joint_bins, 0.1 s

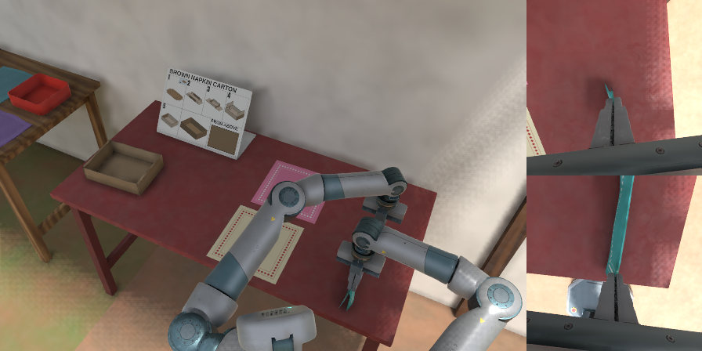R joints 105 22 -89 112 -75 91 -92, 503 -37 928, -1 0 -100, 3 -100 0, 2. L joints 109 0 -110 53 116 -86 51, 727 -32 928, 0 0 -100, 3 -100 0, 2. Torso joints 551. Base. Camera -310 -153 2158, 62 34 -70, 49 -87 2

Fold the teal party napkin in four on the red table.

129 130 128 129 129 128 127 2 128 125 129 124 128 127 127 4 128 128 128 128
